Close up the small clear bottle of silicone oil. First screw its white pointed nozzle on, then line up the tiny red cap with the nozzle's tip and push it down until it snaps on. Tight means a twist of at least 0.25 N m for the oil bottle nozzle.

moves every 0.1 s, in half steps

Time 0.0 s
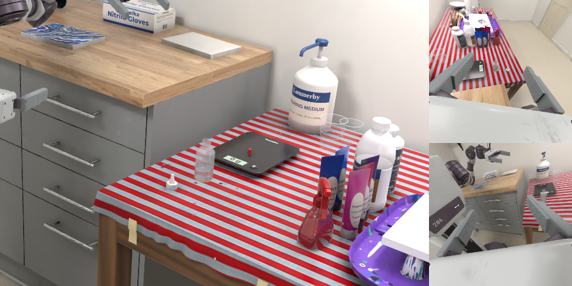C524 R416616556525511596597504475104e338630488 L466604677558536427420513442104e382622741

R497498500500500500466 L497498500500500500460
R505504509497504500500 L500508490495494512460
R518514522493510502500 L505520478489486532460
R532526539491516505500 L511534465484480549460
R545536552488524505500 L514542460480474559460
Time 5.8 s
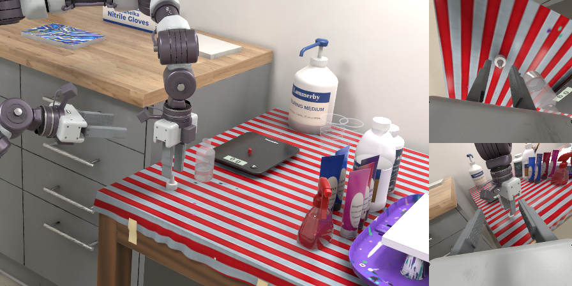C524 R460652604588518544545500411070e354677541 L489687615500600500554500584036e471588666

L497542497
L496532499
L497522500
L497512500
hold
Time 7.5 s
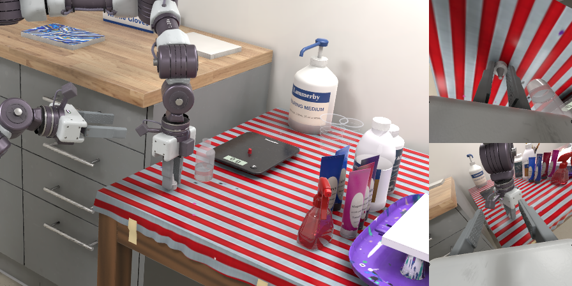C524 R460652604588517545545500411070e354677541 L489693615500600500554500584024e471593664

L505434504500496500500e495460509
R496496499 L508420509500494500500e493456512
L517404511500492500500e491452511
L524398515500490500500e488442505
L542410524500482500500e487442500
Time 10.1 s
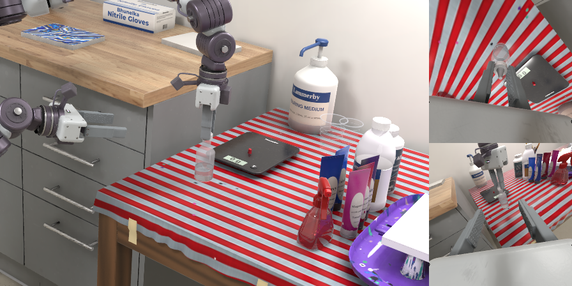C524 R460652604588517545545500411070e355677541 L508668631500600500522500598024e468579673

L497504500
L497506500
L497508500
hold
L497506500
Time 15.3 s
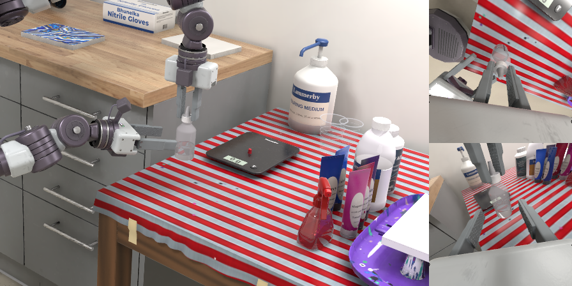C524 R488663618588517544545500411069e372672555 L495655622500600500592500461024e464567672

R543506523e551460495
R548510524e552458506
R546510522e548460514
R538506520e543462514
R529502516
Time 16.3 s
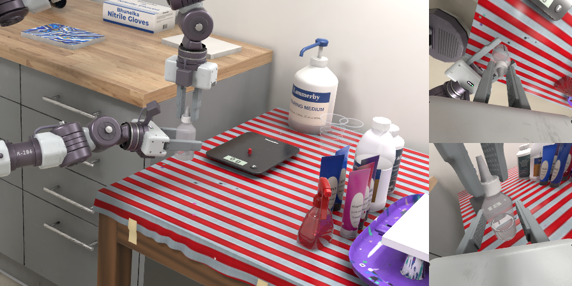C524 R502666626588517544545500411058e386660559 L495655622500600500592500461024e464567672

R498498499500500500460
R497498500500500500460
R497498500500500500460
R496498499500500500490
R496498499500500500490
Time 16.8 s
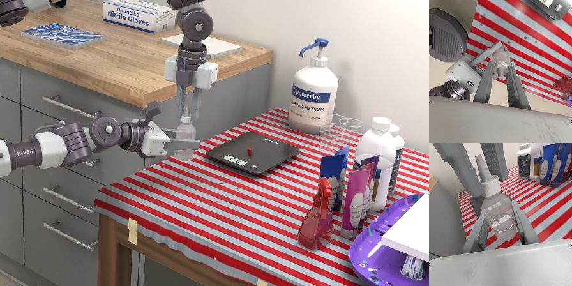C524 R502666626588518544545500411044e386660559 L495655622500600500592500461024e464567672

R496498499500500500490
hold
L497496500501504498500
L498496499501522498500
L498498499501544498500
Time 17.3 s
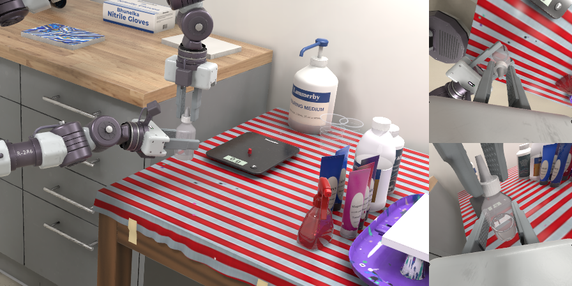C524 R502666626588518544545500411043e386660559 L495655622500600500590500455024e464567672

L498498499501568498500
L500498500501586498500
L498498499501598498500e495486491
L498498499500606497500
R496496499 L498496499500610497500
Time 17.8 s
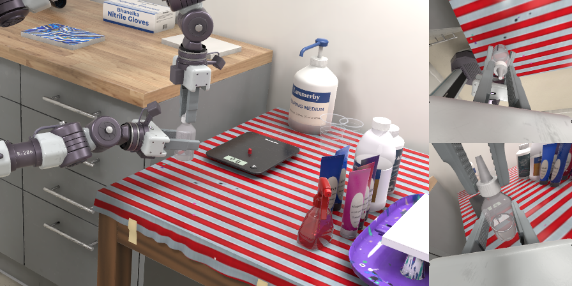C524 R502666625588518544545500411043e386660559 L495655622500600500544500410024e463565671

L498496499501610498500
L498498499501610498500e502500494
L498498499501610498500
L497498500500610500500e504508498
L497498500500610500500
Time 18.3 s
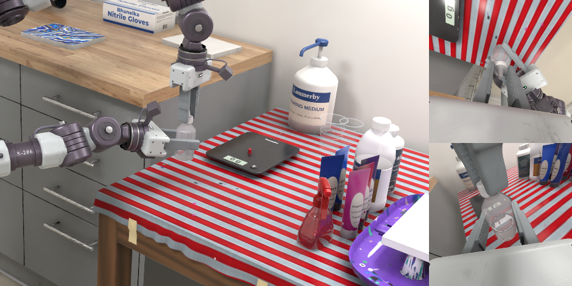C524 R502666625588518544545500411043e386660559 L495655622500600500443500418024e463564670

L497498500500612497500
L498498499500612497500e503504497
L497498500501610498500
L498498499501612498500
L498498499501612498500e503504497
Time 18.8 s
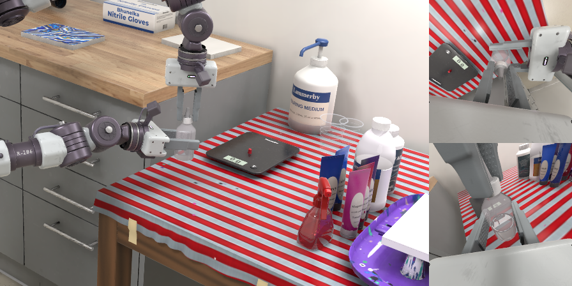C524 R503666625588518544544500410043e386660559 L495655622500600500400500500024e463564670

L496498499501614498500
L494498501500612500500
L496498499500608500500
L497498500500570500500
L497496500500532500500
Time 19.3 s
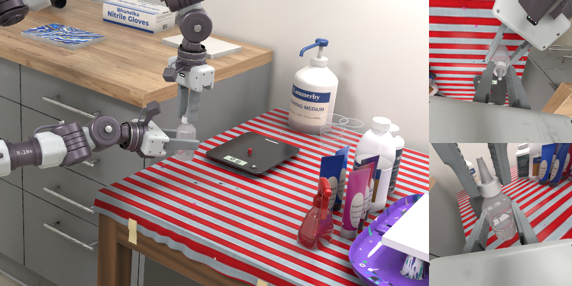C524 R502666625588518543544500410042e386660559 L495655622500600500435500576025e463563670

hold
hold
L497498500
R497498500501496498524
hold
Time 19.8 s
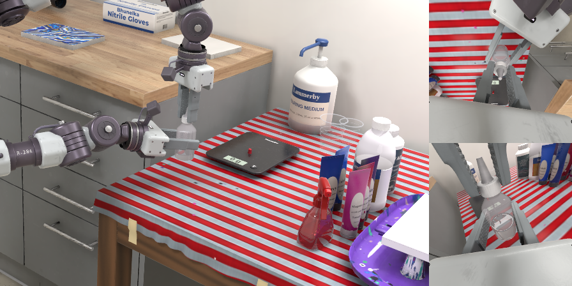C524 R502666625588518543544500410044e386660559 L495655622500600500437500577024e463563670

hold
R496496499500500500500
hold
R497498500
R488496495
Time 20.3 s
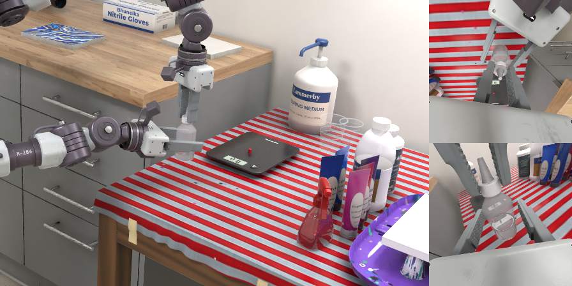C524 R502666625588518544545500411066e386660559 L495655622500600500437500578024e463563670

R470488486
R449482474
R433476466
R427476466 L503498505
R433476468 L517502514e506516502
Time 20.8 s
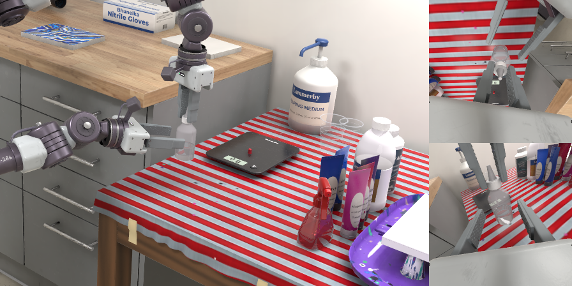C524 R490662619588518544544500410066e378665548 L496655622500600500437500578024e463563670

R447480477 L534510525e510524500
R461486481 L546516535
R475490487 L546526535
L535540526
L521548515
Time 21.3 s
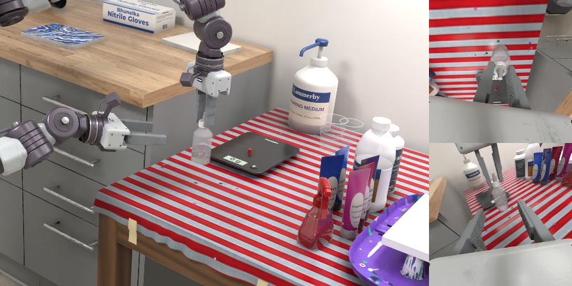C524 R482659615588518544545500411066e373667542 L505660629499600500437500578024e465569670

L509544508e514540499
L502536504e512538502
L499526502
L497518500
L498514499
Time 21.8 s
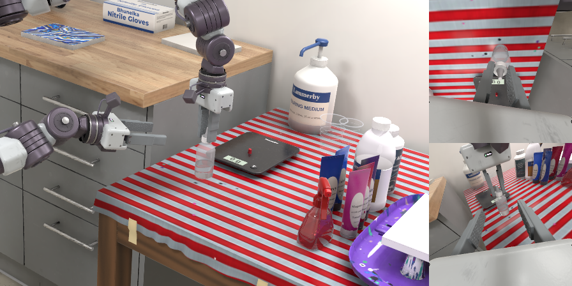C524 R482659615588518544545500411066e373667542 L508670631500600500437500578024e467576671

L497510500
hold
hold
L497500500500500500511
hold
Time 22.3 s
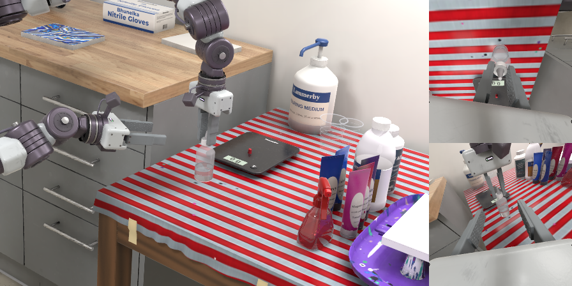C524 R481659615588517544545500411066e373667542 L508672630500600500437500578024e468576671

hold
R497498500
hold
hold
L497486500
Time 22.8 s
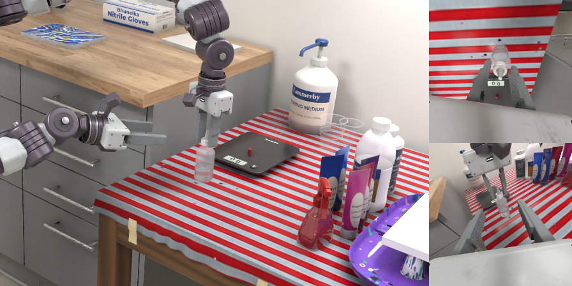C524 R482659615588518544545500411066e373667542 L508672631500600500437500578035e468577671

L497468500
L499452502500494497500
L502442504501484496500
L509446515501468493500
L517462524499448489500
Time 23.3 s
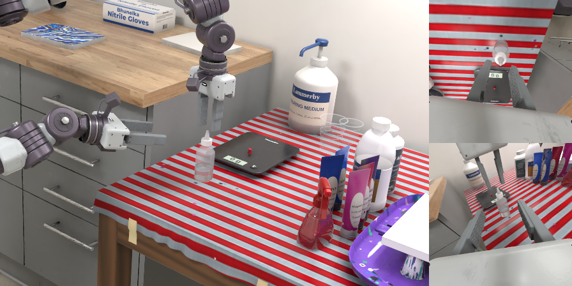C524 R481659615588517544545500411066e373667542 L509661632503600500429502571035e466572673

L522480531497434485500
L525490533495430483500
L525494533493430484500
L523496532491430482500
L523498532488430483500
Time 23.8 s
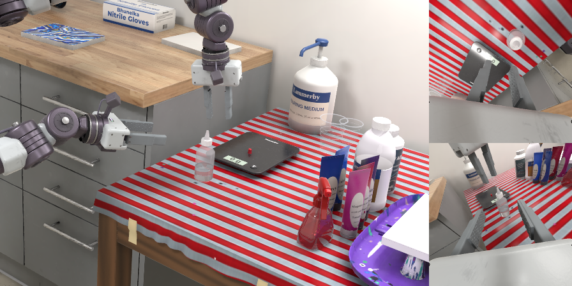C524 R482659615588518544545500411066e373667542 L516659640516599501403516518035e464574682

L523500532488432483500
L525500533486432483500e493512528
L523500532484432482500
L523498532481432482500
L523498532478434482500
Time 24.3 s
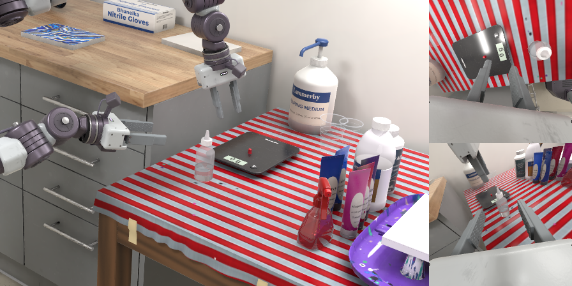C524 R482659615588518544545500411066e373667542 L522659647529596502411527464035e462578690

L523502532478434482500
L523508532476434483500
L524520530474436481500
L523534532471436482500
L523548532471438482500
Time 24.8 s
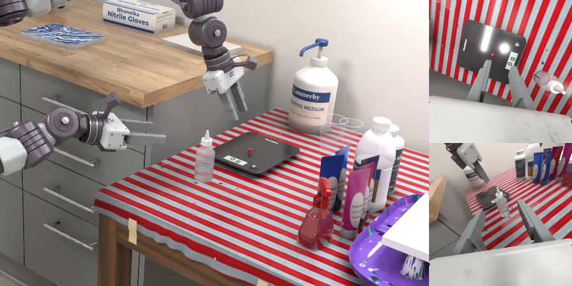C524 R481659615588518544545500411066e373667542 L529663656543590502456524414035e459585698

L523560532470440483500
L520560526471448484500
L517556524474454484500
L512542517479466488500
L507530514485476490500
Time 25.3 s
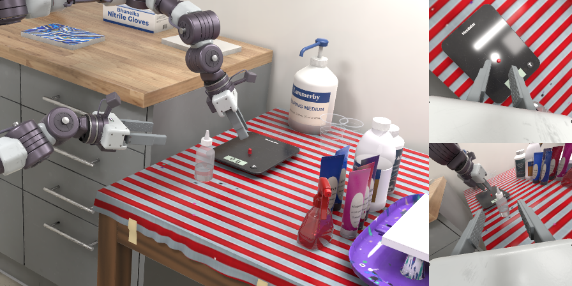C524 R482659615588518544545500411066e373667542 L534677662553585504497506400035e458594703

L504516508491486495500
L499506504497494497500
hold
L496498499
hold
hold
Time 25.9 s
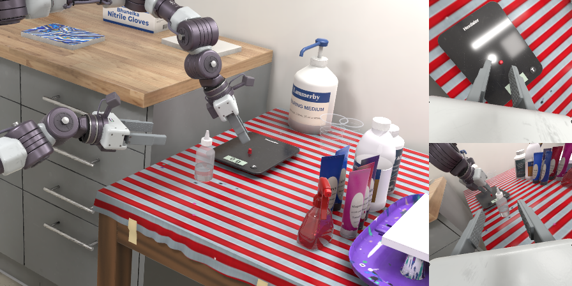C524 R482659615588518544545500411066e373667542 L535681664555583504506500400035e458595703

hold
L508510499500500500485
L518524497
L523530498
L520526498
L514520499
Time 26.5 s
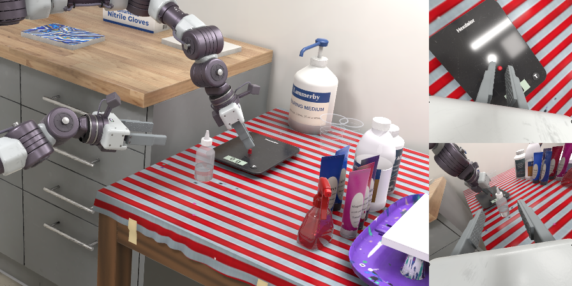C524 R482659615588518544545500411066e373667542 L539686664555584504506500400020e460597699

L508516499
L504508501
L502502501
hold
L498498499
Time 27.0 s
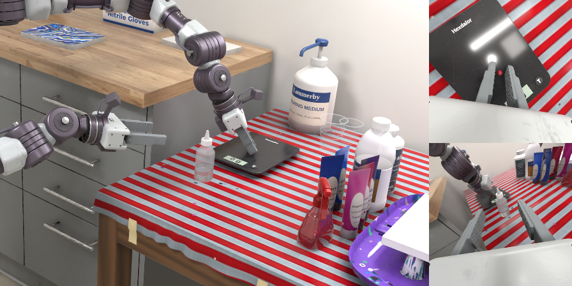C524 R482659615588518544545500411066e373667542 L541689664555584504506500400020e461598698

L498498499498500499479
hold
L496496499500500500500
hold
hold
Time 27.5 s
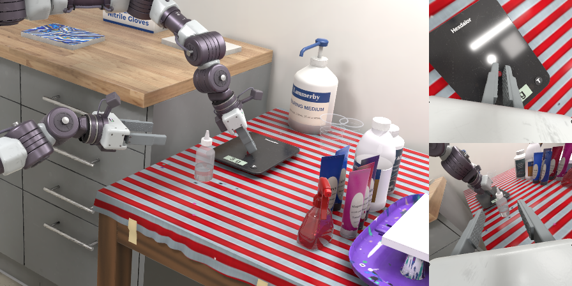C524 R482659615588518544545500411066e373667542 L541689664555584503506500400010e461598698

hold
hold
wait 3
L496478499
L491456495
L483432486500502500500
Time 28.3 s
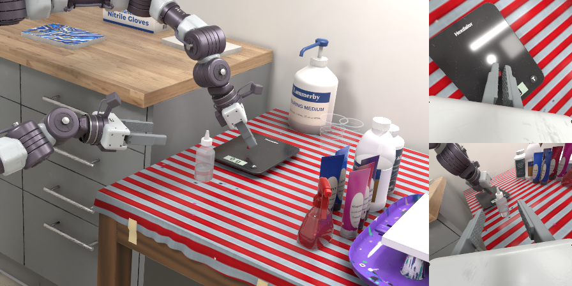C524 R482659615588518544545500411066e373667542 L540684663555583503506500400010e460597699

L474418478500506500500
L467404473500508500500
L460398467500508500500
L447408454502508501500
L434426441502512501500e501468493
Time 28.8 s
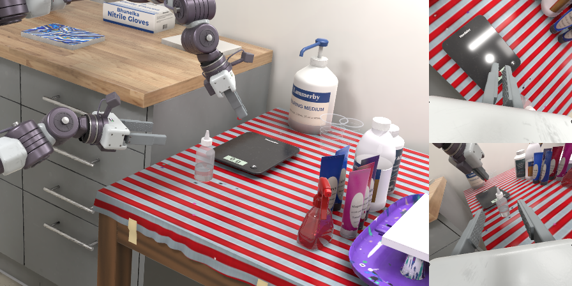C524 R481659615588517544545500411066e373667542 L531661654555583499499500400010e457590703

L423456430502516501500e503474490
L417478424500516503500e507482485
L417494427499516502500e512486476
L427500435500514500500
L438506447500512500500
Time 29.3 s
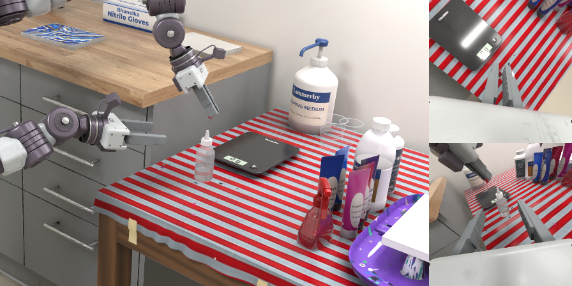C524 R482659615588517544545500411066e373667542 L514657639555583493487500401010e459585700

L450512457502510501500
L464514471499508502500
L475512480
L485506490500502500500
hold
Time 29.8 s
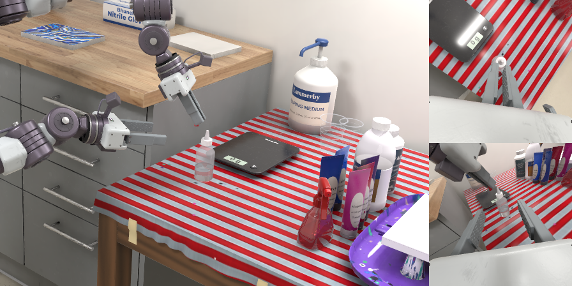C524 R482659615588518544545500411066e373667542 L506660632554583490481500402010e461585696

hold
hold
L507498498
L515498494
L522500492
L522500492
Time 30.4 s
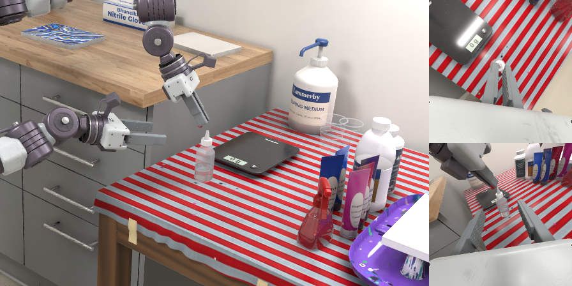C524 R481659615588518544545500411066e373667542 L508660631554583490481500402010e461585694

L518504494
L512504495
L507504498
L503502497
L498502499
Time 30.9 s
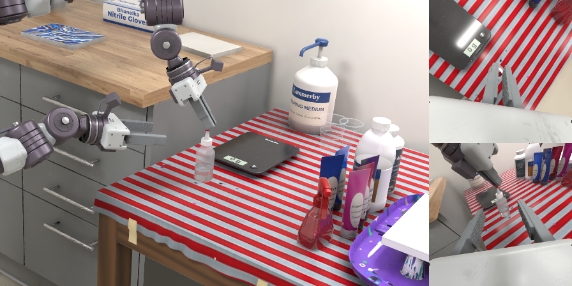C524 R482659615588518544545500411066e373667542 L512662630554583490481500402010e462586693

L498504499
L497506500
L497506500
hold
hold
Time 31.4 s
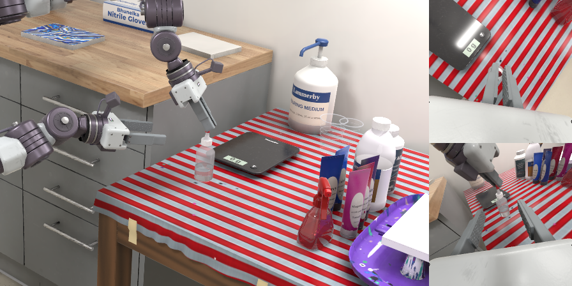C524 R481659615588517544545500411066e373667542 L512663630555583490481500402010e462586693

L497500500
L497496500
L497494500
hold
hold
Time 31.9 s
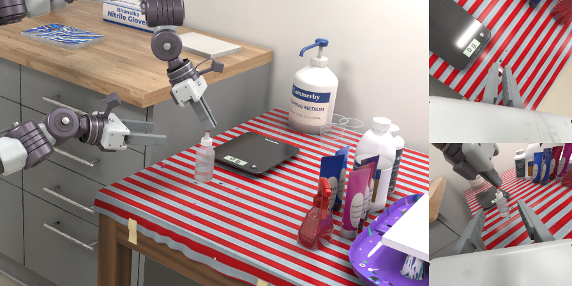C524 R482659615588518544545500411066e373667542 L513662630554583490481500402010e462586693

L497500500
L497504500
L497506500
hold
L496500499
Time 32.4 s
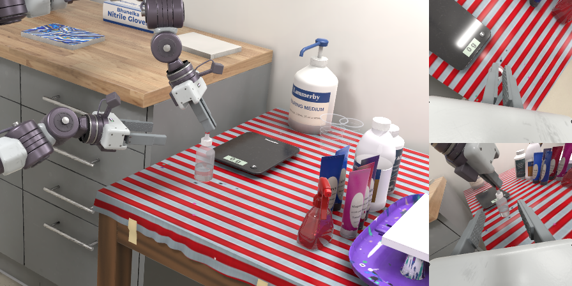C524 R482659615588518544545500411066e373667542 L513664630554583490481500402010e462587693

hold
hold
hold
L497502500
L497504500500500500510
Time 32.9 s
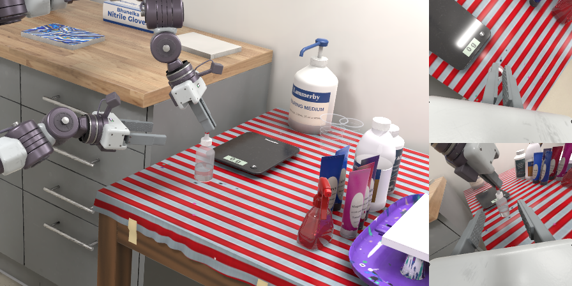C524 R481659615588518544545500411066e373667542 L512664630554583490481500402010e462587693

L497504500
hold
hold
hold
L496488499
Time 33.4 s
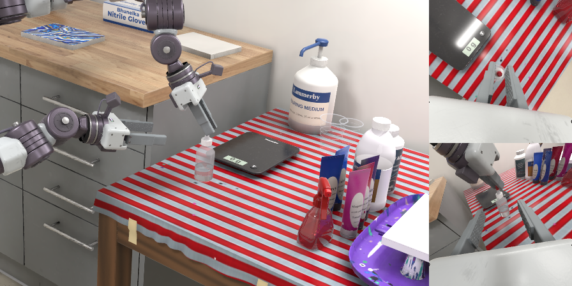C524 R482659615588518544545500411066e373667542 L512664630554583490481500402020e462587693

L497480500
L498478499
L500482500
L500488497
L498492499
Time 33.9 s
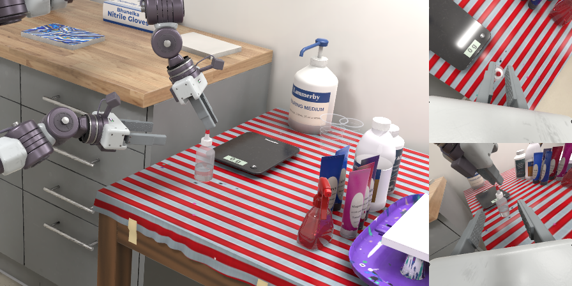C524 R481659615588518544545500411066e373667542 L513661630554583490481500402020e462586693

hold
hold
L496496499500500500480
hold
hold
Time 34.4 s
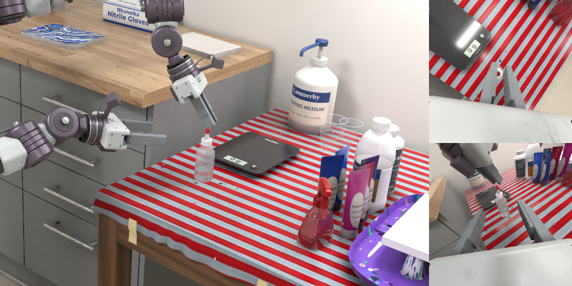C524 R482659615588518544545500411066e373667542 L513660630554584490481500402014e462586693

L497498500
hold
hold
hold
L498504499e501494496
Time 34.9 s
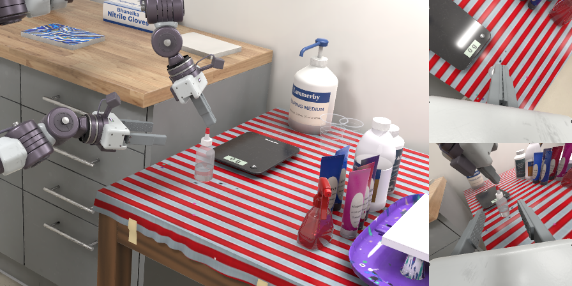C524 R482659615588518544545500411066e373667542 L513660630554584490481500402000e462586693

L498510499e501502498
L498514499e503506497
L496518502
L496522502500500503500
L495526503
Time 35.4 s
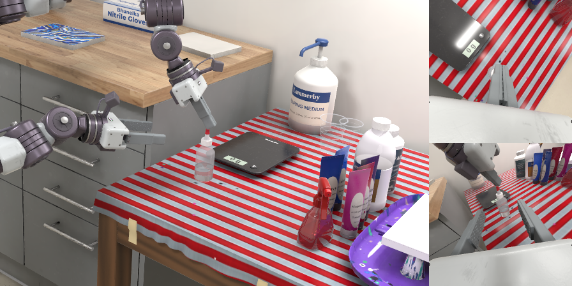C524 R481659615588517544545500411066e373667542 L513662629555583489481499402000e462586693

L495532503
L495536503503500505500
L495540503
L495542503
hold
L495542503501500508500
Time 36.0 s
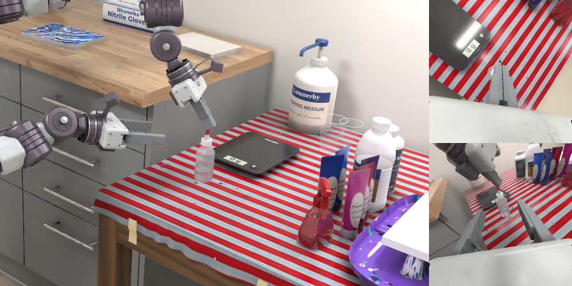C524 R481659615588517544545500411066e373667542 L513662629555583490481500402000e463586692

hold
hold
L495532503
L495522503502502504500
L497514503
